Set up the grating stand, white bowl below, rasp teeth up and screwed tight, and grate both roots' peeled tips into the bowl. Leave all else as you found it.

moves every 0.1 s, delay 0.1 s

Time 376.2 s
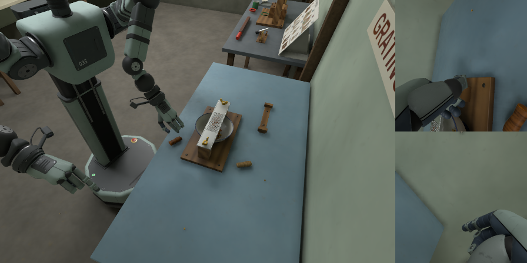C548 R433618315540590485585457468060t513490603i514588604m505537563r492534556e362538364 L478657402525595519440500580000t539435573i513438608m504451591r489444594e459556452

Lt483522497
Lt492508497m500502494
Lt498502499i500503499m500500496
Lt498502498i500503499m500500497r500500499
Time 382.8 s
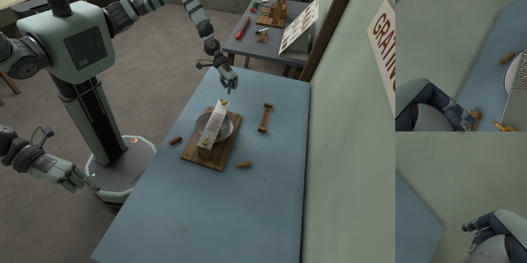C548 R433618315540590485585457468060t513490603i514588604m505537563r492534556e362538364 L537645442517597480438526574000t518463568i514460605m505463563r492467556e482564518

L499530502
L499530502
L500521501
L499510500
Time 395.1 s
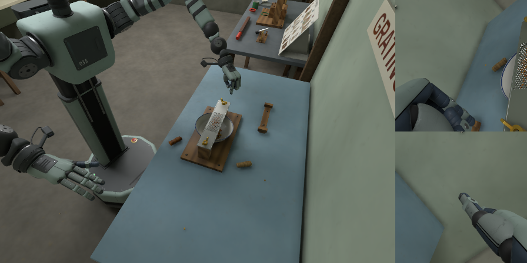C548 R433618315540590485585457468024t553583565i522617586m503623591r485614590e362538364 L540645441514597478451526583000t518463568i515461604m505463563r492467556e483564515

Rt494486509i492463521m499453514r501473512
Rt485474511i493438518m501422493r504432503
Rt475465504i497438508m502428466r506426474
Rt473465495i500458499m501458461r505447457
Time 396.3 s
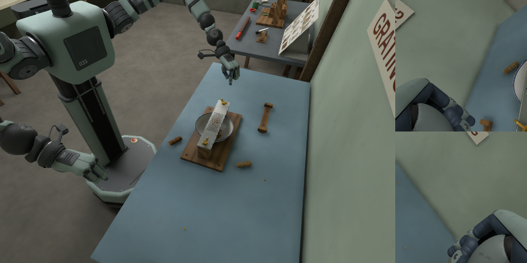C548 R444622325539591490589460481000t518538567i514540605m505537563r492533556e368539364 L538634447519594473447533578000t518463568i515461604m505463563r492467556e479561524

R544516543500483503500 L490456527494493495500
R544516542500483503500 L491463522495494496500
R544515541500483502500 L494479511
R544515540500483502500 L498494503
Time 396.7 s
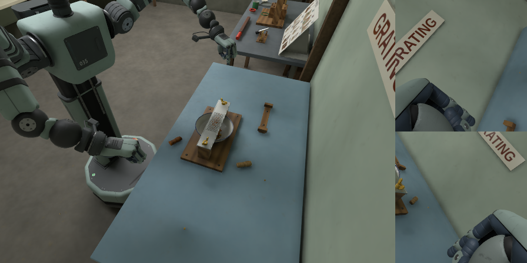C548 R463629343536593499593464504000t517538567i514540605m505537563r492533556e383544365 L535618457527590467443543570000t518463568i515461604m505463563r492467556e468558541

R544516541500483503500
R544516542500483503500
R543515541499483502500
R543514542499483502500
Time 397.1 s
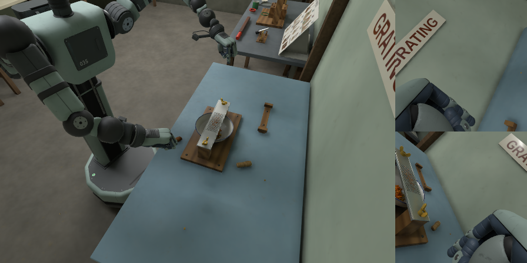C548 R483636361531595507591468528000t517538567i514540605m505537563r492533556e398553369 L535618457527591467443542570000t518463568i515461604m505463563r492467556e467558542

R543515542500483503500
R543515540500484503500
R539514537500485502500
R535512534499486501500
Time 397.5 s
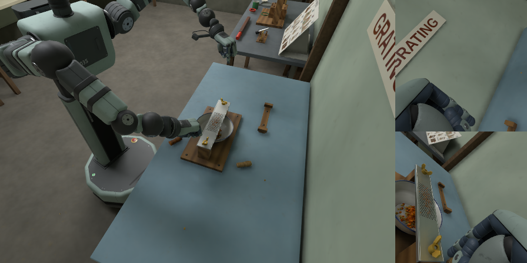C548 R502642378523596514583473549000t517538567i514540605m505537563r492533556e412569373 L535618457527591467443542570000t518463568i515461604m505463563r492467556e467558542

R522507520499492500500
R507501507
R499497499500500499500
hold
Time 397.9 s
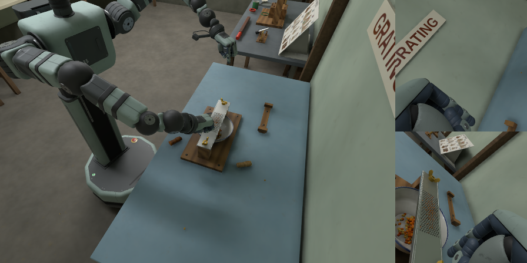C548 R510645386521597515578474558000t517538567i514540605m505537563r492533556e418584377 L535618457527591467443542570000t518463568i515461604m505463563r492467556e467558542

R498499499
hold
hold
hold
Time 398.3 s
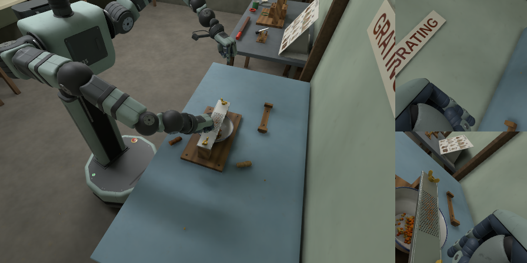C548 R510645385521597515577474558000t517538567i514540605m505537563r492533556e418585377 L535618457527591467443542570000t518463568i515461604m505463563r492467556e467558542

R497499500
hold
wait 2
R497512501
R497523501
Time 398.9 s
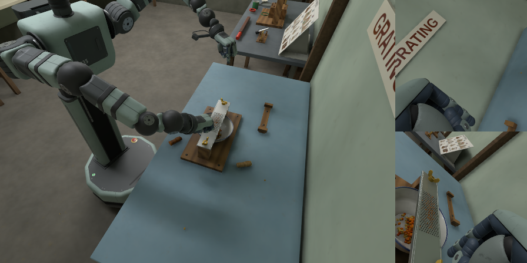C548 R510645385521597515577474558000t517538567i514540605m505537563r492533556e418585377 L535618457527591467443542570000t518463568i515461604m505463563r492467556e467558542

R497525501
R498517501
R498509501
R498502501500500500500
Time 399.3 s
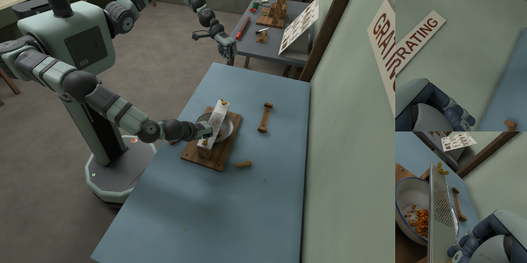C548 R510655386521597515578474558000t517538567i514540605m505537563r492533556e419592377 L535618457527591467443542570000t518463568i515461604m505463563r492467556e467558542

hold
hold
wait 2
R499499500
R500499501
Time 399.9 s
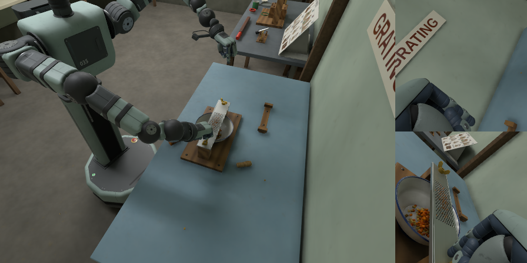C548 R510655386521597515578474558000t517538567i514540605m505537563r492533556e419593377 L535618457527591467443542570000t518463568i515461604m505463563r492467556e467558542

R502499501501500500500
R502498501e500512501
R502499500e501510501
R502499499e501511502
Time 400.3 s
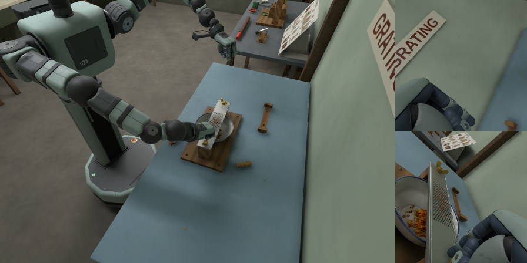C548 R511655386521597516578474557000t517538567i514540605m505537563r492533556e419596378 L535618457527591467443542570000t518463568i515461604m505463563r492467556e467558542

R502500499e501515504
R502499497e500517505
R503499496i499503501e501517506
R498500499500500500500i499505502
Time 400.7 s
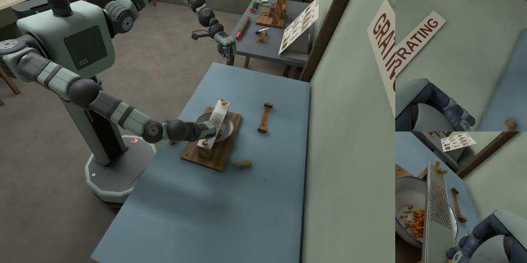C548 R513655386520597517577474558000t517538567i515536603m505537563r492533556e419600379 L535617458527591467443542570000t518463568i515461604m505463563r492467556e467558542

R497500499i499506502
Ri499506502
Ri499506502
Ri499505502
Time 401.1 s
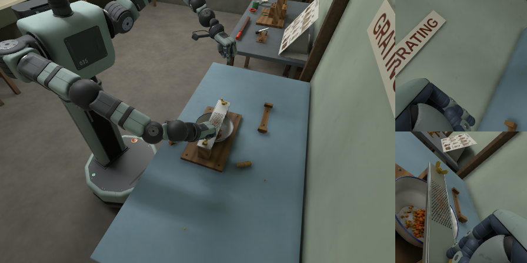C548 R512655386520597517577474558000t517537567i515537604m505537563r492533556e419600379 L535618457527591467443542570000t518463568i515461604m505463563r492467556e467558542

hold
Ri498507502
R499499498499501499500
R501499496
R502498495498501499500i499506502
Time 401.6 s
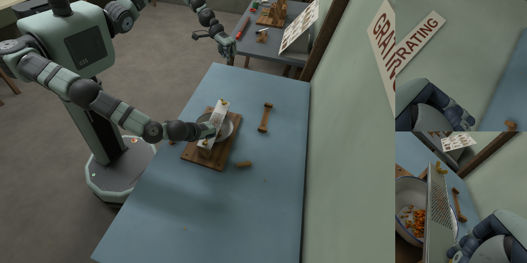C548 R512655386520597516577474558000t517537567i515538604m505537563r492533556e419599378 L535618457527591467443542570000t518463568i515461604m505463563r492467556e467558542

R503498494
R505499493
R505498491i498508503
R505498490i498510503
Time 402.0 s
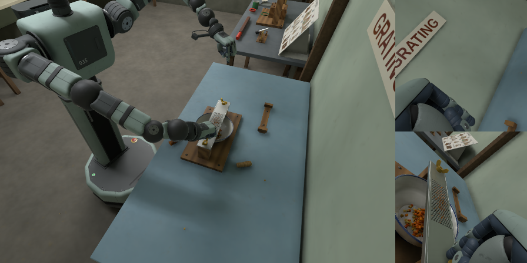C548 R513655386520597515577475558000t517537567i516535603m505537563r492533556e420603380 L535617458527591467443543570000t518463568i515461604m505463563r492467556e467558542

R505498488i497512504
R506498487499503498500
R506498486499505498500i497513504
R506498485499507499500i497514504e499488493
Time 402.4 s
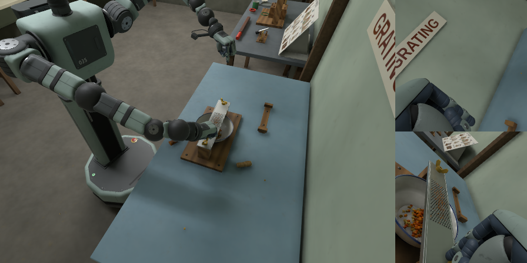C548 R514655386520597516577474558000t517537567i516533602m505537563r492533556e420607382 L534617458527590467443543570000t518463568i515461604m505463563r492467556e467558541

R506498484499508499500i496517505e499482491
R506498482499508499500e499481491
R506498481499509498500i496518505e499485494
R507498480499509498500i496519505e499488495
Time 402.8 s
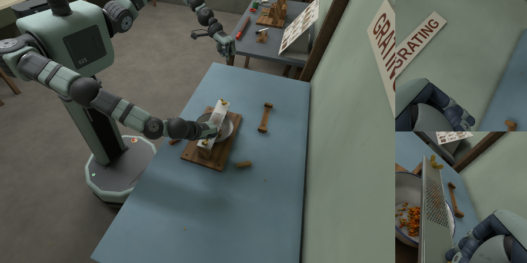C548 R514655386521597514581475552000t517537568i516533602m505537563r492533556e420600380 L534617458527590467443543570000t518463568i515461604m505463563r492467556e467558541

R507498479499509499500i496520505e499490496
R507498477499509499500i496521505e499493497
R508498476498510498500i495522505
R508498475498509498500i495522505
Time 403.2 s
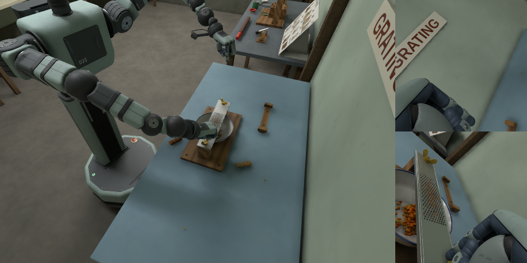C548 R514655386522597513586475544000t517537568i516534602m505537563r492533556e420594379 L534617458527590467443543570000t518463568i515461604m505463563r492467556e467558541

R508498473i495523505
R508498472i495524505
R502503496500500500500i495525505
Ri494526505
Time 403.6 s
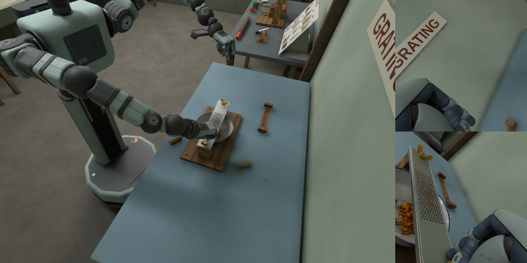C548 R514655386523597512588475540000t517537567i515534602m505537563r492533556e420591379 L534617459527590467443543570000t518463568i515461604m505463563r492467556e467558541

Ri494526504
Ri498506501
Ri502489498
Ri502486497
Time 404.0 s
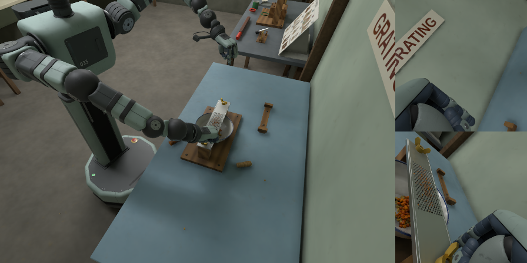C548 R516657383522597512588475540000t517537567i512556608m505537563r492533556e420590378 L536618455526591468443542571000t518463568i515461604m505463563r492467556e467558541

R495498503i502487497
R494500506i501495499
R492499509501500500500i500498500
R492496509i500498499
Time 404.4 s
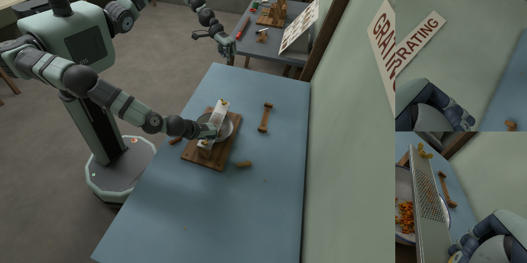C548 R515656386523597511588475540000t517537567i514542605m505537563r492533556e420588379 L535618457527591467443542570000t518463568i515461604m505463563r492467556e467558542

R494487507
R496470504i500499500
R498462502i500498500
R498474500
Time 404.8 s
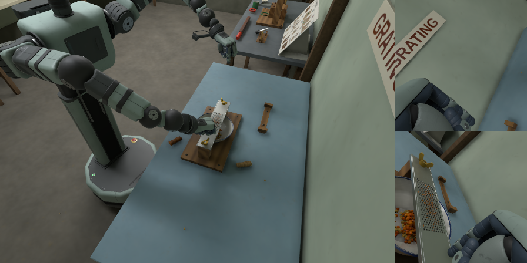C548 R513651389523597512588474540000t517537567i514541604m505537563r492533556e419580379 L535618457527591467443542570000t518463568i515461604m505463563r492467556e467558542

Ri500499500
R499499499
hold
hold
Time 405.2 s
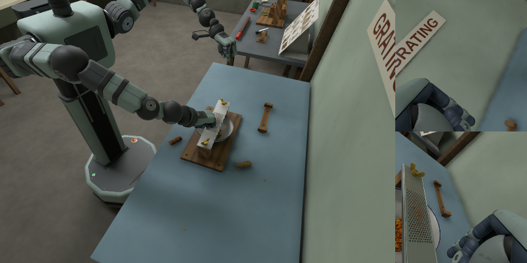C548 R513644389522597512588475540000t517537567i515539604m505537563r492533556e418575380 L535618457527591467443542570000t518463568i515461604m505463563r492467556e467558542

R481493485500505499500
R463487468500510498500
R455483459500512497500
R455485460500512497500
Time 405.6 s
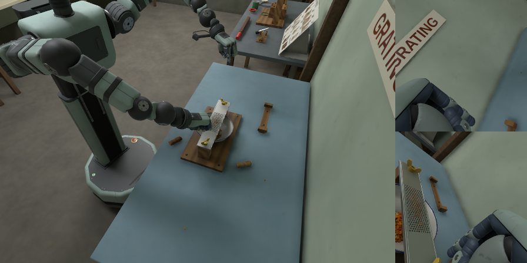C548 R506642383525596510590473534000t517537567i515540604m505537563r492533556e413567376 L535618457527591467443542570000t518463568i515461604m505463563r492467556e467558542

R456486460500512497500
R457486462500512498500
R457485461500512498500
R457485462500512498500
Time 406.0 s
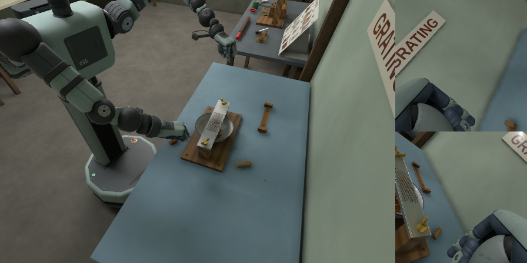C548 R488636366530595505594469517000t517537567i515540604m505537563r492533556e399554369 L535618457527591467443542570000t518463568i515461604m505463563r492467556e467558542

R457486461499511498500
R457486461499512497500
R458486461500512497500
R457485461500512498500
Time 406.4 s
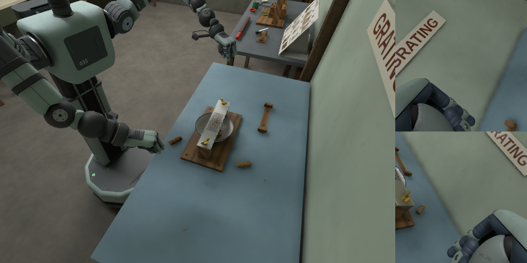C548 R470630350535594499594465501000t517537567i515540604m505537563r492533556e384546364 L535618457527591467443542570000t518463568i515461604m505463563r492467556e467558542

R457486461500511498500e461493490
R458486462500511497500
R457486461500512497500
R458485461500512498500
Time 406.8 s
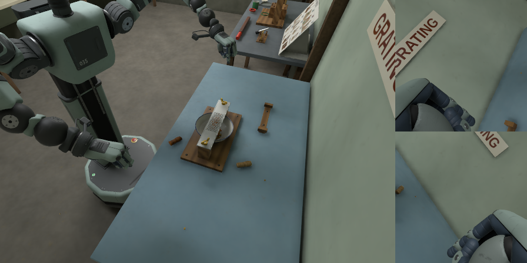C548 R452624333538592493591462485000t517537567i515540604m505537563r492533556e367542360 L535618457527591467443542570000t518463568i515461604m505463563r492467556e467558542

R458485461500512498500
R461487465499511498500
R475492478499507498500
R490496492500503499500
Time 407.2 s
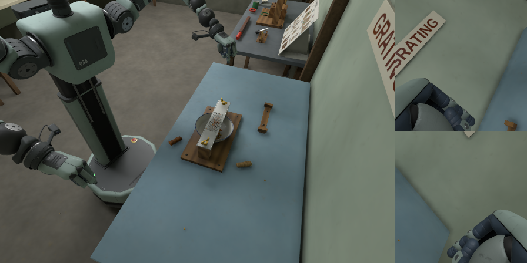C548 R435618317539591486586458470000t517537567i515540604m505537563r492533556e353541360 L535618457527591467443542570000t518463568i515461604m505463563r492467556e467558542

R499499499
hold
hold
hold
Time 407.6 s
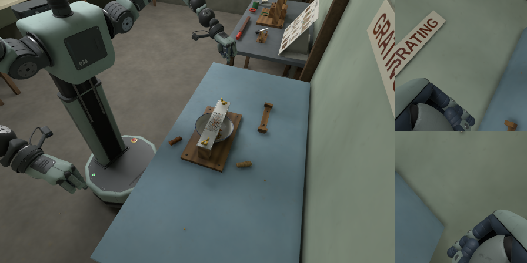C548 R432618315540591485585458468000t517537567i515540604m505537563r492533556e352541360 L535618457527591467443542570000t518463568i515461604m505463563r492467556e467558542

Rt500500502i500503501
Rt500498515i499515503m500501509r500499504
Rt498484533i500528504m499508527r499502522
Rt496464535i501542500m498532540r498524543
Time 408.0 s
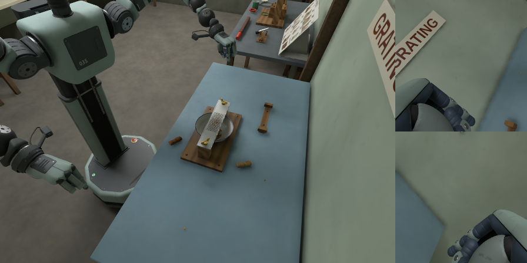C548 R432617315540591485585458468000t517538571i514544606m505537564r492533556e352540360 L535617457527591467443542570000t518463568i515461604m505463563r492467556e467558542

Rt496455522i503533498m498550533r498548542
Rt498466507i504523496m499545517r499550525
Rt499481498m500523502r499537505
Rm500510499r500516499
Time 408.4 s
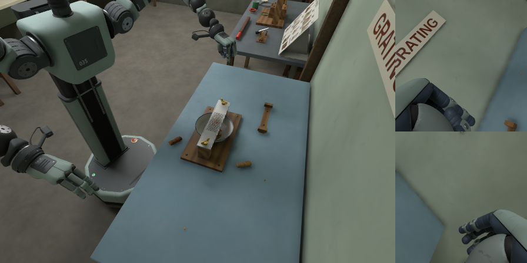C548 R433617315540591485585458468072t513497605i516584606m503580606r490572604e352541360 L535618457527591467443542570000t518463568i515461604m505463563r492467556e467558542

Rr500508499
hold
hold
Lt500499502i500497501
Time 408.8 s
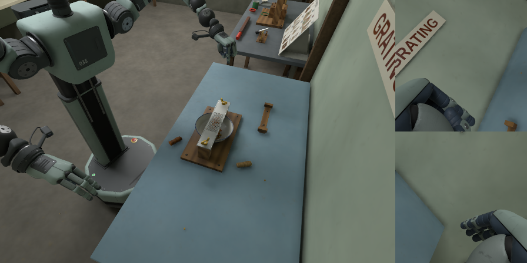C548 R432617315540591485585458468080t513490603i518589604m503589605r490589602e352541360 L535618457527591467443542570000t518463568i515461604m505463563r492467556e467558542

Lt499501515i499485504m500499510r500501504
Rr500501500 Lt497516532i500467504m499491527r499498522
Lt496536534i501462501m498467539r498476543
Lt496545522i503466498m498450532r498452542
Lt498535507i503479497m499455517r499450525
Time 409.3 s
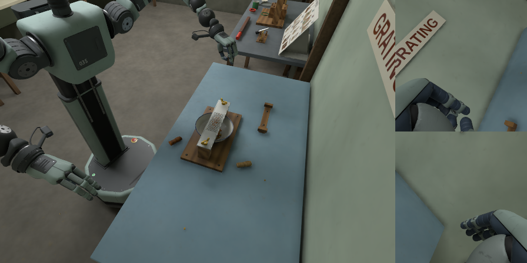C548 R432617315540591485585458468080t513490603i518589604m503589605r489590602e352541360 L535618457527591467443542570017t515475597i514435608m504456589r491465578e467558542

Lt499517499i503487497m500479504r500466506
Lt500507498i501493498m500490499r500485498
Lr500491498
hold
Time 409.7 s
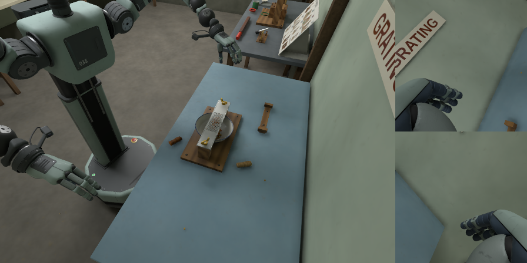C548 R432617315540591485585458468080t513489603i518589604m503589605r489590602e352541360 L535618457527591467443542570080t513509604i518413605m503414606r490416603e467558542

hold
hold
hold
hold
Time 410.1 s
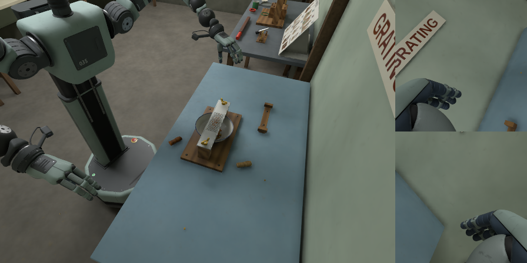C548 R432617315540591485585458468080t513489603i518589604m503589605r489590602e352541360 L535618457527591467443542570080t513511603i517411604m503410605r490410602e467558542

hold
hold
hold
hold
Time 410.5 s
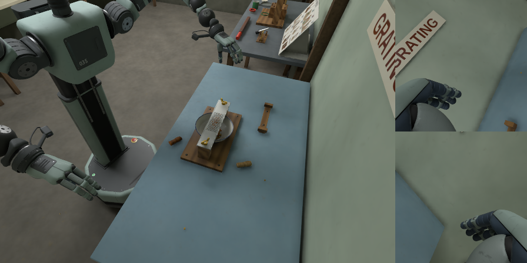C548 R432617315540591485585458468080t513489603i518589604m503589605r489590602e352541360 L535618457527591467443542570080t513511603i517411604m503410605r490410602e467558542

done
